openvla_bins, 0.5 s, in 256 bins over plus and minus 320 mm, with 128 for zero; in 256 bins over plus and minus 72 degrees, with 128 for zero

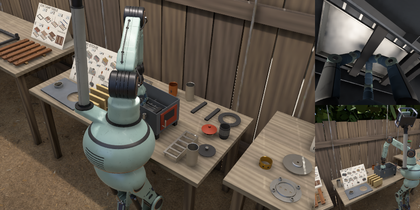R -109 -1 1983, 5 81 59, 74 37 -56, 14, tips 0 -27 146, 6 8 143, -5 8 142. Base. Camera 1902, 0 -81 -58

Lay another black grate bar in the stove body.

128 130 130 128 128 128 0 128 128 128 128 128 128 128 128 128 128 128 128
